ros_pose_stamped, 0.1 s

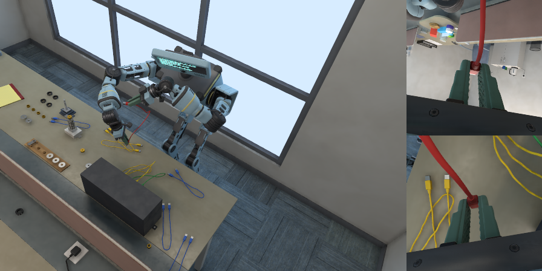R 566 -88 173, -19 31 -93, 79 61 4, 13. L 582 -14 533, 57 -61 -54, 73 69 0, 13. Base. Camera 1410 833 1568, -62 -31 -72, -56 82 12
right_pose: {position: {x: 0.5655, y: -0.0881, z: 0.1726}, orientation: {x: -0.432, y: -0.882, z: -0.100, w: 0.158}}
right_gripper: {position: 0.0128}
left_pose: {position: {x: 0.5820, y: -0.0142, z: 0.5327}, orientation: {x: 0.348, y: 0.807, z: -0.191, w: 0.438}}
left_gripper: {position: 0.0128}
base: {forward: 0.0000, left: 0.0000, turn_left: 0.000}

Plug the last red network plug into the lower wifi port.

right_pose: {position: {x: 0.5706, y: -0.1198, z: 0.1721}, orientation: {x: -0.393, y: -0.912, z: -0.062, w: 0.102}}
right_gripper: {position: 0.0000}
left_pose: {position: {x: 0.5865, y: 0.0024, z: 0.4930}, orientation: {x: 0.315, y: 0.828, z: -0.166, w: 0.433}}
left_gripper: {position: 0.0000}
base: {forward: 0.0000, left: 0.0002, turn_left: 0.000}
